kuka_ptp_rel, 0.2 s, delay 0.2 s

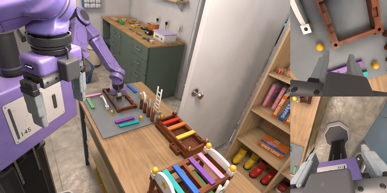R joints 153 31 74 97 98 130 -162, 348 -90 544, 0 0 -100, 0 -100 0, 94. L joints 43 144 79 137 66 40 -74, 108 537 97, 1 14 -99, 89 44 7, 40. Torso joints 805. Base. Camera 624 -317 793, -32 78 -54, 90 43 10

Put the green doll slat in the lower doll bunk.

R: PTP_REL {A1 0.25, A2 0.06, A3 0.09, A4 0.05, A5 0.03, A6 0.22, A7 -0.04}
L: PTP_REL {A1 -5.00, A2 0.49, A3 -6.39, A4 -2.59, A5 18.24, A6 -9.46, A7 -10.99}
SET_torso({t1 -1.0})
